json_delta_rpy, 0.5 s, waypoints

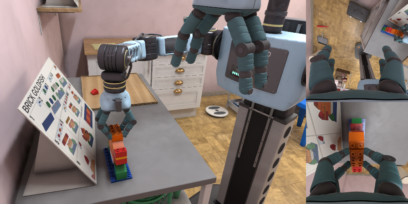R 569 -129 132, 1 1 -100, -95 32 -1, 25, tips 19 -21 129, 19 20 129, -19 20 130, -19 -21 130. L 555 166 407, 0 0 -100, 0 -100 0, 112, tips 19 66 131, 19 -66 131, -19 -66 131, -19 66 131. Base. Camera 836 367 511, -56 -69 -45, -79 61 4

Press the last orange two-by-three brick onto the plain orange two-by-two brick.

{"right": {"position": {"x": 0.8, "y": -0.7, "z": -5.6}, "rotation": {"roll": -0.1, "pitch": 0.5, "yaw": 0.0}, "grip": 0.09, "thumb": {"thumb_x": 0.0, "thumb_y": 18.8, "thumb_z": -6.7}, "index": {"index_x": 0.0, "index_y": -28.7, "index_z": -13.5}, "middle": {"middle_x": 0.0, "middle_y": -27.9, "middle_z": -12.9}, "ring": {"ring_x": 0.0, "ring_y": 29.4, "ring_z": -13.3}}, "left": {"position": {"x": 3.6, "y": -0.7, "z": -2.0}, "rotation": {"roll": 0.1, "pitch": 0.1, "yaw": 0.0}}, "base": {"forward": 0.0, "left": 0.1, "turn_left": 0.0}}
